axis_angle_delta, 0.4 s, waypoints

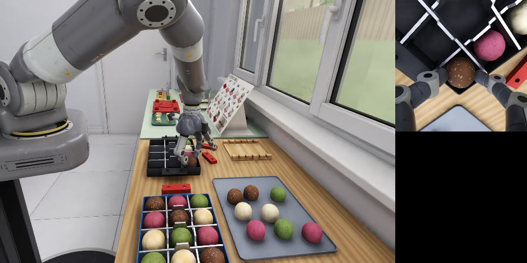R 494 33 58, 3 2 -100, 87 49 3, 38, tips 0 -32 176, 30 111 168, 0 29 179, -30 113 167. Base. Camera 182 -659 462, 40 84 -37, 91 -42 5

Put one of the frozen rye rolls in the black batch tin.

position: -0.1 0.0 -0.2; rotation: 0.37 -0.92 -0.11 0.4; gripper: 4.2; thumb: 0.0 -0.3 0.0; index: 0.0 0.0 0.0; middle: 0.0 0.1 0.0; ring: 0.0 -0.1 0.1
base: 0.0 0.0 0.0
